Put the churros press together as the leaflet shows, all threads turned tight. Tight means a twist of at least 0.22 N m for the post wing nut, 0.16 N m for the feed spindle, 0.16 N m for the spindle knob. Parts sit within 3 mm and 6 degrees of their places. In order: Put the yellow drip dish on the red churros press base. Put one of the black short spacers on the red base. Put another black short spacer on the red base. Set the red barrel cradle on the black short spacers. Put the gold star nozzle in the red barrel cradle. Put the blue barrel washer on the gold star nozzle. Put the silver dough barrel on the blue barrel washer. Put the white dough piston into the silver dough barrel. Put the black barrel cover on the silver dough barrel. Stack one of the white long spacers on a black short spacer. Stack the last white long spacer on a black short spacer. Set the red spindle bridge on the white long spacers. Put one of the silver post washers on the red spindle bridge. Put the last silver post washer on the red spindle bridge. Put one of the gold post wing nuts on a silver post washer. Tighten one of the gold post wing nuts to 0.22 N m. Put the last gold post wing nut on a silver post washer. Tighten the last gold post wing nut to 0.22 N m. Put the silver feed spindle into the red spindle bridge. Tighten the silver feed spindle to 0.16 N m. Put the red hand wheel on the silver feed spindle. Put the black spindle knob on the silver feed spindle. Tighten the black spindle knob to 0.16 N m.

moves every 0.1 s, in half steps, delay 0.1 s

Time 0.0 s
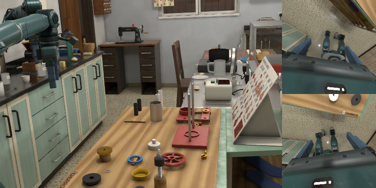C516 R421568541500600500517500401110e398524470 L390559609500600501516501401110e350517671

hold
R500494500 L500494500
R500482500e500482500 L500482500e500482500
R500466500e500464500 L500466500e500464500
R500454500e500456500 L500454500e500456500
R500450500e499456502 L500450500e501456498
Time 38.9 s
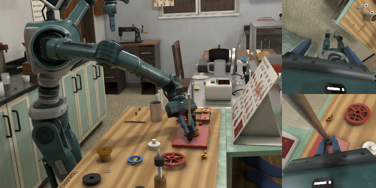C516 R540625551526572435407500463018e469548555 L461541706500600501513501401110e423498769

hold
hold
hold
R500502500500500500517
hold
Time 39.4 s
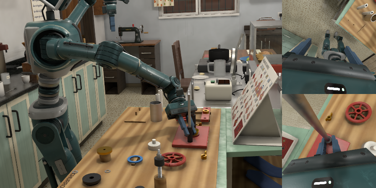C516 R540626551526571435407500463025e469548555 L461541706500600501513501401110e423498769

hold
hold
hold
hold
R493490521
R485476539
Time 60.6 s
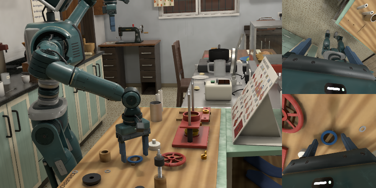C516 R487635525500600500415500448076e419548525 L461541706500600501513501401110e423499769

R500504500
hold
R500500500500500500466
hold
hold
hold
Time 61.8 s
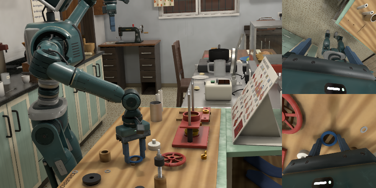C516 R487634525500600500415500448051e419548525 L461541706500600501513501401110e423499769

R518436519
R533438539
R550448555
R560458566
R566462573e564488513 Le500500500
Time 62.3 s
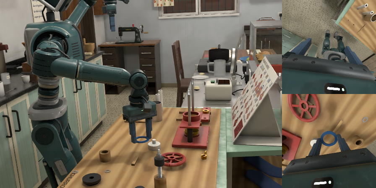C516 R497619536500600500415500448051e424547526 L461541706500600501513501401110e423499769

R566464573
R565462571501500498500
R562466572
R564464572
R565462575
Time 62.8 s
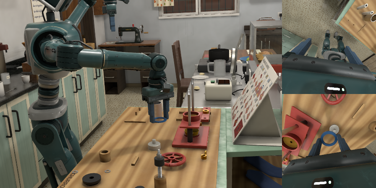C516 R514609557501600500415501447051e444543533 L461541706500600501513501401110e423499769

R565464571
R566464567
R577466548
R586472523e571486562
R578504498e559496559
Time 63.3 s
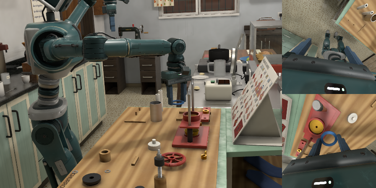C516 R534599572500600501415500448051e463539548 L461541706500600501512501401110e423499769

R565536483
R536550483
R513548490
R500530496
hold
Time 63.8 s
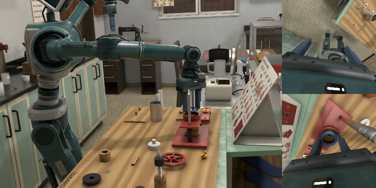C516 R543609570501600501415501447051e469544555 L461541706500600501513501401110e423499769

hold
hold
hold
R498512499499500502500
R499520497
hold
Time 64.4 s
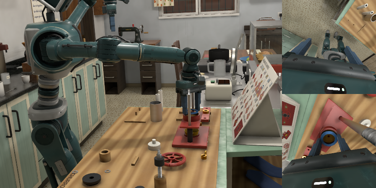C516 R543611569500600500415500447051e470545556 L461541706500600501513501401110e423499769

R500504500
hold
hold
R500502500500500500517
hold
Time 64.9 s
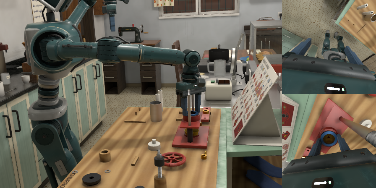C516 R543612569500600500415501448055e470545556 L461541706500600501513501401110e423499769

hold
hold
hold
hold
R500480500
R500454500
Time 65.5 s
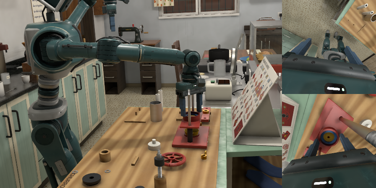C516 R543610569500600500415500447068e469544555 L461541706500600501513501401110e423499769

R500430500
R493422501500500500510
R464438502
R435464504
R425490526
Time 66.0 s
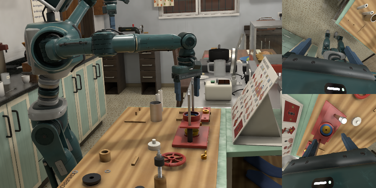C516 R535594569501600500415501447078e463538548 L461541706500600501513501401110e423499769

R434508554
R451516579
R465518592e509494509
R471518594
R472518593
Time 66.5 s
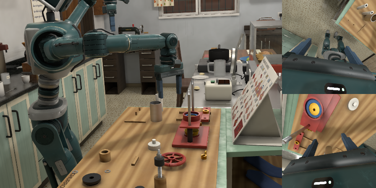C516 R522597589501600500415500448078e461537546 L461541706500600501513501401110e423499769

R472520593
R474516593
R474516593
R473518591e534496542
R473524589
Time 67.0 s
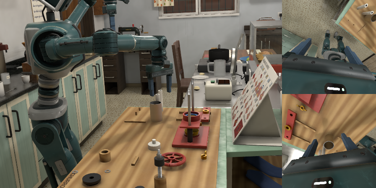C516 R514603614500600500415500448078e469537555 L461541706500600501513501401110e423499769

R476528583
R483534552
R492536523
R498526504
hold
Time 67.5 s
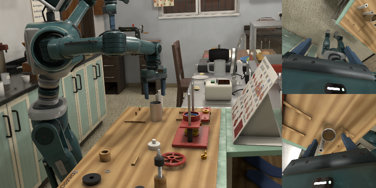C516 R510611627500600500415500448078e474540562 L461541706500600501513501401110e423499769

R502502501
hold
R500500500
hold
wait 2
R500518500
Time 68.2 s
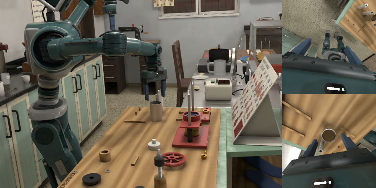C516 R510611627500600500415500448078e474540562 L461541706500600501513501401110e423499769

R501538498
R501548498
R500548500
R500536500
R500526500
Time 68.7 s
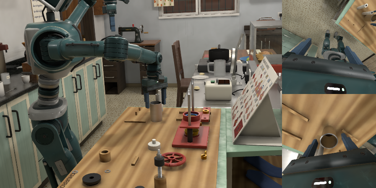C516 R510622626500600500415500448078e475545564 L461541706500600501513501401110e423499769

R500514500
hold
hold
R499498502500500500464
hold
R500500500
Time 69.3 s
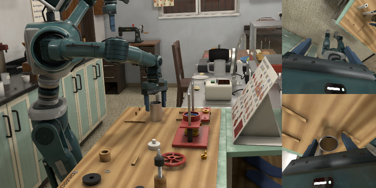C516 R510624627500600500415500448071e475546564 L461541706500600501513501401110e423499769

hold
hold
hold
hold
hold
R500476500
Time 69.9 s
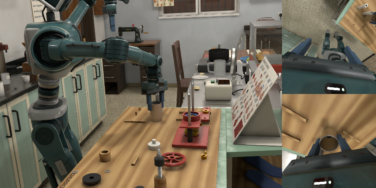C516 R510624627500600500415500448054e475546564 L461541706500600501513501401110e423499769

R502450496e493470490
R507430484500508500500
R511430461500514500500
R519440432500518500500
R526458413500518500500
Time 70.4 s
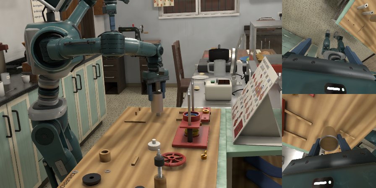C516 R513608618500600500411500455054e471539557 L461541706500600501513501401110e423499769

R529464406500518500500
R528466403500518500500
R528466403500518500500e465490465
R527466405500516500500e469488471
R529464401498516499500
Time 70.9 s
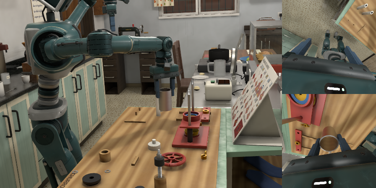C516 R521599592500600501404500471054e461537547 L461541706500600501513501401110e423499769

R531464402498518499500
R535466406500520500500
R546468417500518500500
R568474445498518499500
R582488478498518499500
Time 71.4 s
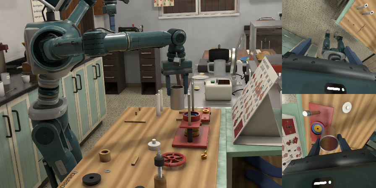C516 R534591569500600501401500488054e462536547 L461541705500600501513501401110e423499769

R563512497498516499500
R532530501498512499500
R511524500498506499500
R504508502
hold
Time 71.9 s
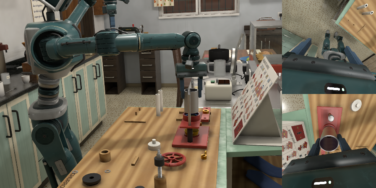C516 R543595569500600500400500497054e469538555 L461541706500600501513501401110e423499769

hold
hold
hold
R498506504
R498514504
R499516502
